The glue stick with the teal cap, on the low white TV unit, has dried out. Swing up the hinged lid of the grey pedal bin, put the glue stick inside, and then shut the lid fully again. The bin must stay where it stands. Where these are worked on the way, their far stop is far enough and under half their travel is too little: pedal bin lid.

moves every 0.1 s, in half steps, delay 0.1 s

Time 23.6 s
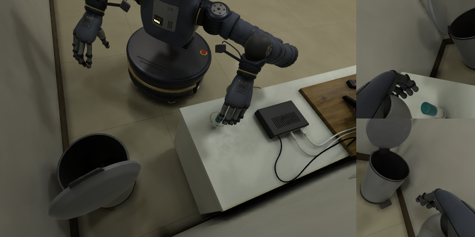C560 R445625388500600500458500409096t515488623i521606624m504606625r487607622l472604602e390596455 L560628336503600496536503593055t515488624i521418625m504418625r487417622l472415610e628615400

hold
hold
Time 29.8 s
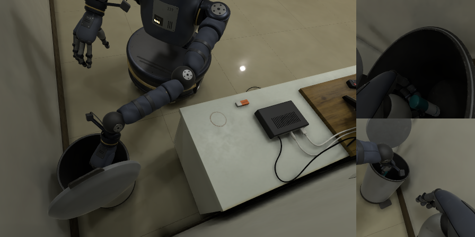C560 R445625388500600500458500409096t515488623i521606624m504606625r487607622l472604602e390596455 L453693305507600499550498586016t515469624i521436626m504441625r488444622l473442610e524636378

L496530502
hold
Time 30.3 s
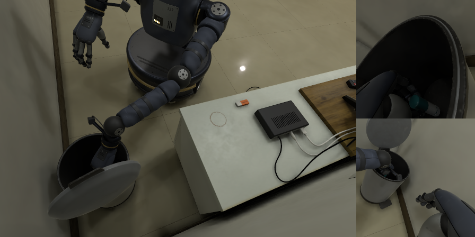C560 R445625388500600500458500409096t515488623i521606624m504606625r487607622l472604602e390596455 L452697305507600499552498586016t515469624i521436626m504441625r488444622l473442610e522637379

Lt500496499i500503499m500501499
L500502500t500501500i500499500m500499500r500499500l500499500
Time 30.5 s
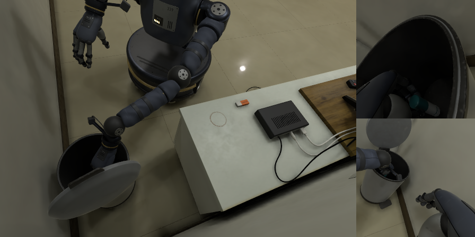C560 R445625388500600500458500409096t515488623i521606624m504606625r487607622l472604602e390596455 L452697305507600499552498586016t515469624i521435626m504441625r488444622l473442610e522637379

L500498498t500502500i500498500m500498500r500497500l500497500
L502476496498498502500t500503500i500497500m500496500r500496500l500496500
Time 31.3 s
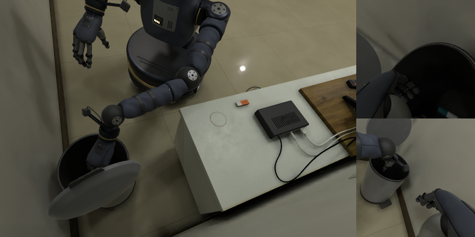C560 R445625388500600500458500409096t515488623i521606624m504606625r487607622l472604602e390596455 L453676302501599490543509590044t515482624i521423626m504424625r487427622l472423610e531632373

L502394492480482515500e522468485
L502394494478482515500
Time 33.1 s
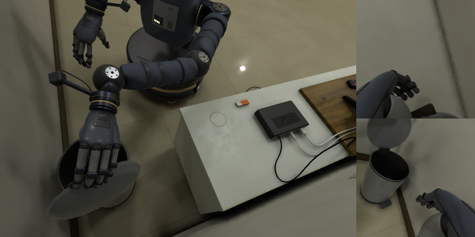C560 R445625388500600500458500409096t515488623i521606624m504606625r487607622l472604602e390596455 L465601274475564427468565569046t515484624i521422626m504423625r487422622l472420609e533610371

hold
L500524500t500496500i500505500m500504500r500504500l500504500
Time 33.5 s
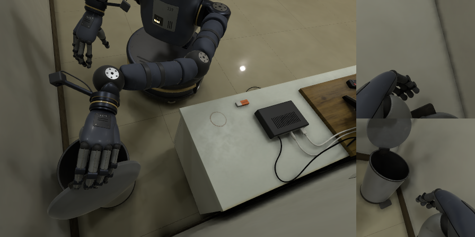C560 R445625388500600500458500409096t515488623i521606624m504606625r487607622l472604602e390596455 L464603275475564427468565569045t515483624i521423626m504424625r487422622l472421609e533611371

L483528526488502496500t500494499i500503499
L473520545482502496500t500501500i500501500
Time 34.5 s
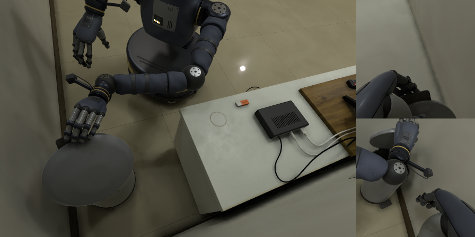C560 R445625388500600500458500409096t515488623i521606624m504606625r487607622l472604602e390596455 L444622307474527407483593532038t515480625i521427626m504427625r487426622l472425609e532631373

L460572563470512489500e477538519
L464578557472512487500e475540521
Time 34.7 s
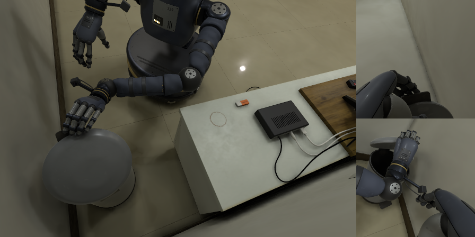C560 R445625388500600500458500409096t515488623i521606624m504606625r487607622l472604602e390596455 L440629314471516406488597521038t515480625i521427626m504426625r487426622l472424609e529635375

L469584551472510487500e473540525
L471586547472512487500
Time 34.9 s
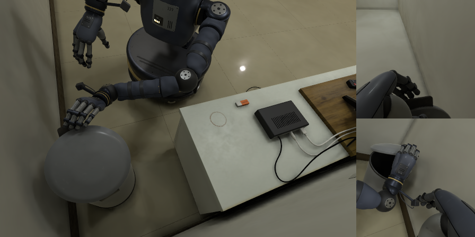C560 R445625388500600500458500409096t515488623i521606624m504606625r487607622l472604602e390596455 L436636319468510406492599513038t515480625i521427626m504426625r487426622l472424609e528638376

L473586543474512485500
L481582532478510485500
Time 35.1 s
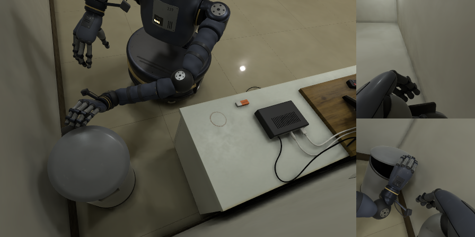C560 R445625388500600500457500409096t515488623i521606624m504606625r487607622l472604602e390596455 L433645324465501406497600502038t515480625i521427626m504426625r487426622l472424609e525643379

L487574522480510487500e483556540
L494558512484508492500e489552538
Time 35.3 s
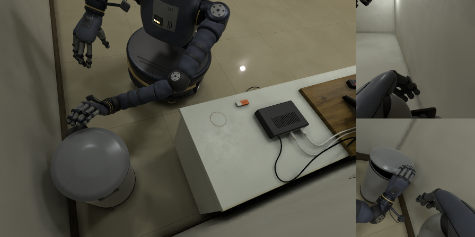C560 R445625388500600500458500409096t515488623i521606624m504606625r487607622l472604602e390596455 L430656328460494409504600491039t515480625i521427626m504426625r487426622l472424609e521651386

L498544506490504494500e491536530
L498526502494502496500e493520520
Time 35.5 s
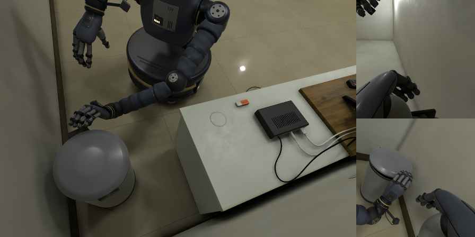C560 R445625388500600500458500409096t515488623i521606624m504606625r487607622l472604602e390596455 L430662330457490410506599486039t515481625i521427626m504426625r487426622l472424609e520655389

L500516500496502498500t500498499e498512514
L500512500498502498500e498510508
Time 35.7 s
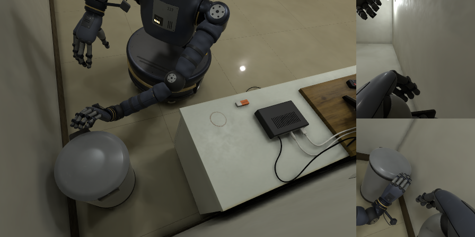C560 R445625388500600500458500409096t515488623i521606624m504606625r487607622l472604602e390596455 L429664330457489411508598484039t515481625i521427626m504426625r487426622l472424609e519657391

L500510500498502498500e500510508
L500508500t500498500e498508508
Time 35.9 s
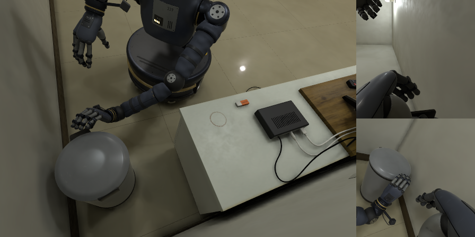C560 R445625388500600500458500409096t515488623i521606624m504606625r487607622l472604602e390596455 L429666330456489411508598483039t515480624i521427626m504426625r487426622l472424609e519658392

L500508500e498506510
L500508500t500499500
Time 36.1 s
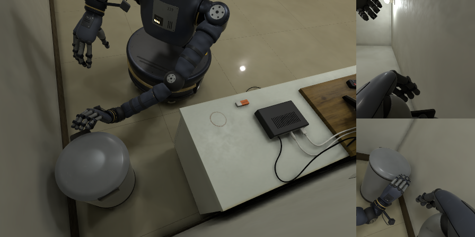C560 R445625388500600500458500409096t515488623i521606624m504606625r487607622l472604602e390596455 L429667330455488411509598483037t515479624i521427626m504426625r487426622l472424609e519659393

L502508500t500501500
hold
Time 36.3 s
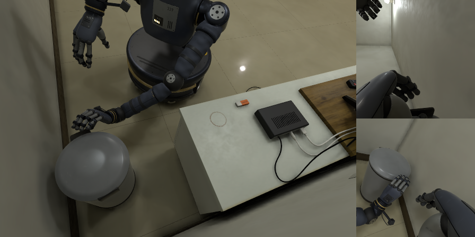C560 R445625388500600500458500409096t515488623i521606624m504606625r487607622l472604602e390596455 L429668330455488411509598483037t515479624i521427626m504426625r487426622l472424609e518659394

L500502500
hold
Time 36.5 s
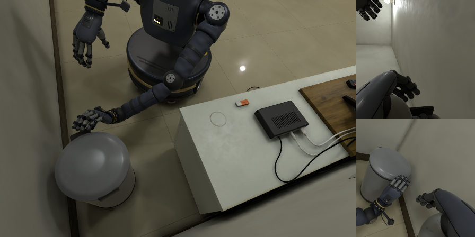C560 R445625388500600500458500409096t515488623i521606624m504606625r487607622l472604602e390596455 L429668330455488411509598483038t515480624i521427626m504426625r487426622l472424609e518659394

hold
L494498516498500498500t500504500i500496499m500496500r500496500l500496500
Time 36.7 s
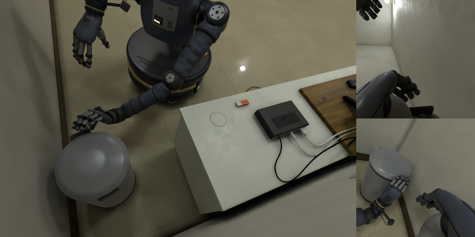C560 R445625388500600500458500409096t515488623i521606624m504606625r487607622l472604602e390596455 L429668330455488411509598483038t515480624i521427626m504426625r487426622l472424609e518659394

L485498534t500509500i500491499m500491500r500491500l500491500
L481496549500500500500m500492500e506514508
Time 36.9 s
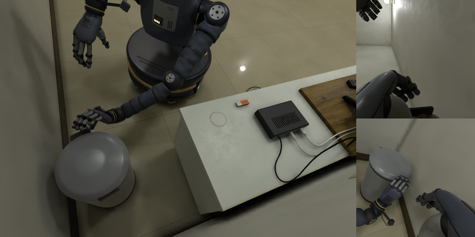C560 R445625388500600500458500409096t515488623i521606624m504606625r487607622l472604602e390596455 L429668331455488411509598482039t515480624i521426626m504426625r487426622l472424609e518660394

L478492557e508518510
L480490559e506512506
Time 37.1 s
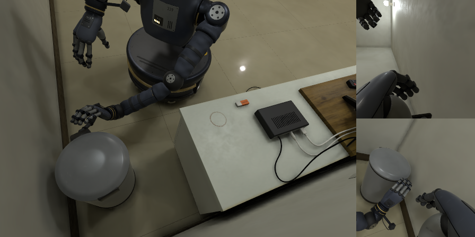C560 R445625388500600500458500409096t515488623i521606624m504606625r487607622l472604602e390596455 L426668338455488411509598482054t515487624i521419625m504418625r487418622l472416609e519662395

L484490556
L489492548
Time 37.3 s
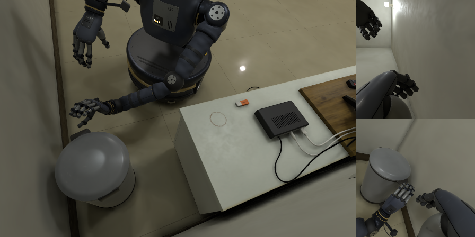C560 R445625388500600500458500409096t515488623i521606624m504606625r487607622l472604602e390596455 L424667343455488411509598482055t515488624i521418625m504418625r487418622l472415609e520662395

L491494538
L495496522
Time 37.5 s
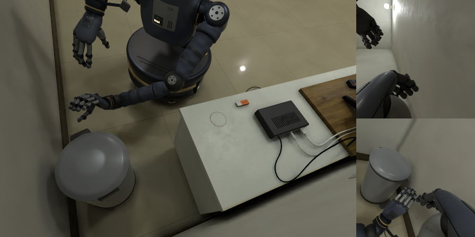C560 R445625388500600500458500409096t515488623i521606624m504606625r487607622l472604602e390596455 L423666350455488411509598482056t515489624i521418625m504418625r487418622l472415609e520663396

hold
L500500500
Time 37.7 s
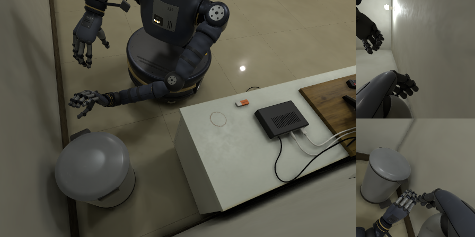C560 R445625388500600500458500409096t515488623i521606624m504606625r487607622l472604602e390596455 L422665352455488411509598482056t515489624i521418625m504418625r487418622l472415609e520664396

hold
hold
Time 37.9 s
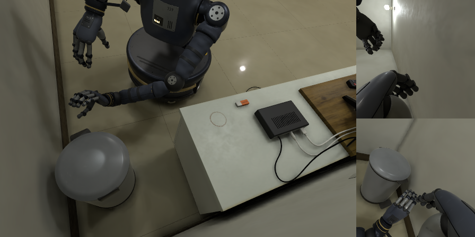C560 R445625388500600500458500409096t515488623i521606624m504606625r487607622l472604602e390596455 L422665351455488411509598482056t515489624i521418625m504418625r487418622l472415609e520664396

hold
hold
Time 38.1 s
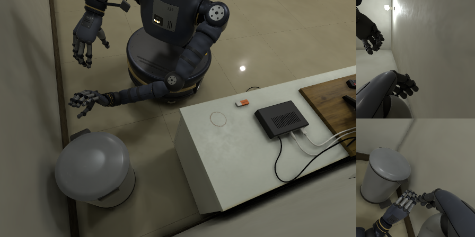C560 R445625388500600500458500409096t515488623i521606624m504606625r487607622l472604602e390596455 L422665352455488411509598482056t515489624i521418625m504418625r487418622l472415609e520663396

hold
hold
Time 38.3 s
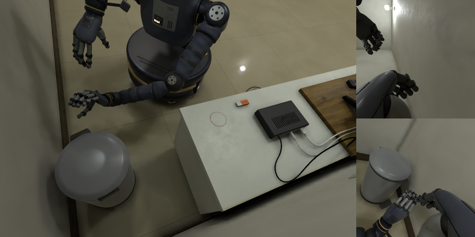C560 R445625388500600500458500409096t515488623i521606624m504606625r487607622l472604602e390596455 L422665352455488411509598482056t515489624i521418625m504418625r487418622l472415609e520663396

hold
hold
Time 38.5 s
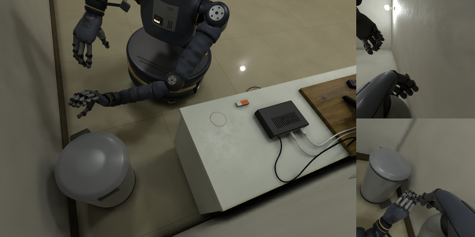C560 R445625388500600500458500409096t515488623i521606624m504606625r487607622l472604602e390596455 L422665352455488411509598482056t515489624i521418625m504418625r487418622l472415609e520663396

done
